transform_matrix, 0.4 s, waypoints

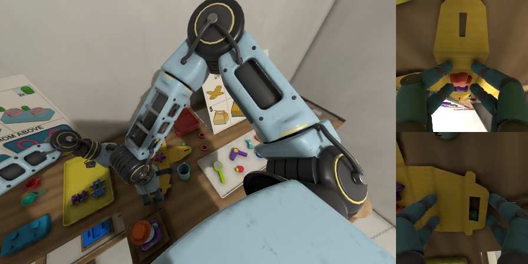R 337 -27 26, 9 -4 -99, -92 37 -10, 70, tips 18 -43 131, 19 43 131, -19 43 131, -19 -43 131. L 481 -3 27, -20 -54 -82, 94 -35 0, 24, tips 19 20 131, 19 -20 131, -19 -20 131, -19 20 131. Base. Head -38 50. Camera 113 -47 525, 50 -40 -77, -62 -79 0
right matrix: -0.377 -0.922 0.090 0.337 -0.926 0.374 -0.044 -0.027 0.007 -0.100 -0.995 0.026; gripper: 0.070; thumb: 0.018 -0.043 0.131; index: 0.019 0.043 0.131; middle: -0.019 0.043 0.131; ring: -0.019 -0.043 0.131
left matrix: 0.290 0.936 -0.197 0.481 0.768 -0.351 -0.535 -0.003 -0.571 0.004 -0.821 0.027; gripper: 0.024; thumb: 0.019 0.020 0.131; index: 0.019 -0.020 0.131; middle: -0.019 -0.020 0.131; ring: -0.019 0.020 0.131
base: 0.000 0.000 0.000
head: -0.665 0.874

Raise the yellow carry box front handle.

right matrix: -0.376 -0.914 0.151 0.364 -0.926 0.370 -0.068 -0.038 0.006 -0.165 -0.986 0.080; gripper: 0.082; thumb: 0.018 -0.051 0.131; index: 0.019 0.051 0.131; middle: -0.019 0.051 0.131; ring: -0.019 -0.051 0.131
left matrix: 0.289 0.936 -0.202 0.480 0.767 -0.353 -0.536 -0.003 -0.573 0.000 -0.820 0.023; gripper: 0.029; thumb: 0.019 0.022 0.132; index: 0.019 -0.023 0.132; ring: -0.019 0.021 0.131
